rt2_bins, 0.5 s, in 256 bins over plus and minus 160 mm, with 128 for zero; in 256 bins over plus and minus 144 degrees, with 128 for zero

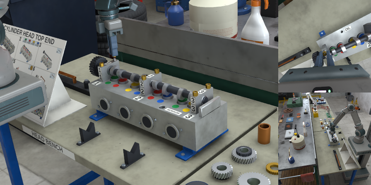R 435 -160 203, 0 0 -100, -37 -93 0, 12. Base. Camera -470 -1262 712, 61 67 -43, 71 -70 -9

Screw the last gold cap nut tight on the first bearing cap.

0 128 128 121 128 128 128 235 128 128 128
